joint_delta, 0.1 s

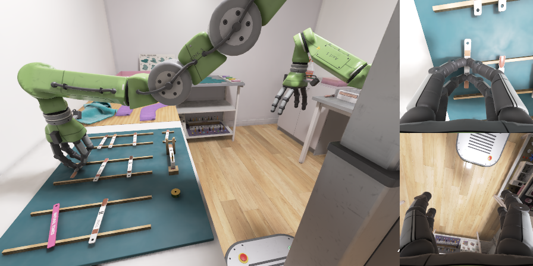R joints -26 -46 74 87 114 156 34, 332 -71 136, 0 0 -100, -28 96 0, 126, tips 18 -74 147, 18 74 147, -18 74 147, -18 -74 147. L joints 79 38 0 57 150 115 147, 222 728 34, 14 -1 -99, -12 -99 -1, 0, tips 18 6 147, 18 -6 147, -18 -6 147, -18 8 147. Torso joints 750. Base. Camera -317 451 370, 88 -18 -44, -19 -98 2

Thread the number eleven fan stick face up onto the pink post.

R500500501499500500500500 L500499501501498504499501t500487494i500518491m500519490r500480490 B500500500
